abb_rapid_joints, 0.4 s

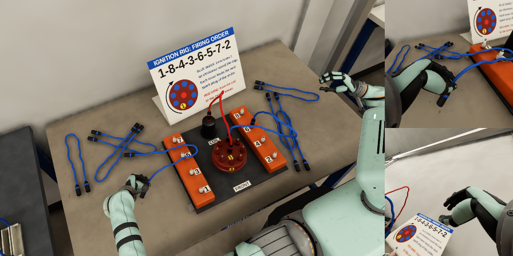R joints 2 66 -2 111 -5 40 65, 451 -273 268, 51 81 -30, 31 16 94, 22, tips 12 22 104, 20 57 105, 5 57 105. L joints 9 74 -10 87 119 -54 25, 471 441 73, -1 -60 -80, -98 -14 12, 3, tips 14 -32 103, 20 -48 105, 6 -47 105. Torso joints 260. Base. Camera 5 449 1052, 52 -23 -83, -44 -90 -3
T_ROB_R: MoveAbsJ [1.6,65.7,-1.9,111.3,-5.0,39.9,65.4], vmax, fine, tool0;
T_ROB_R: g_MoveTo 22.1;
T_ROB_R: Set_thumb [12.2,22.1,104.2];
T_ROB_R: Set_index [19.7,56.8,105.1];
T_ROB_R: Set_middle [5.2,56.8,104.7];
T_ROB_L: MoveAbsJ [8.8,73.7,-9.9,86.8,119.3,-53.7,24.5], vmax, fine, tool0;
T_ROB_L: g_MoveTo 2.9;
T_ROB_L: Set_thumb [13.7,-32.2,103.3];
T_ROB_L: Set_index [20.4,-48.4,105.1];
T_ROB_L: Set_middle [6.0,-47.1,104.7];
Set_torso [259.9];
Set_base [0.0,0.0,0.0];

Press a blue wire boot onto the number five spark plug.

T_ROB_R: Set_thumb [12.1,22.1,104.3];
T_ROB_R: Set_index [19.7,56.7,105.1];
T_ROB_R: Set_middle [5.4,57.4,104.8];
T_ROB_L: MoveAbsJ [1.7,68.4,-2.7,89.3,132.3,-54.3,22.0], vmax, fine, tool0;
T_ROB_L: g_MoveTo 0.0;
T_ROB_L: Set_thumb [14.4,-47.6,97.2];
T_ROB_L: Set_index [18.4,-38.4,102.1];
T_ROB_L: Set_middle [5.1,-40.1,101.0];
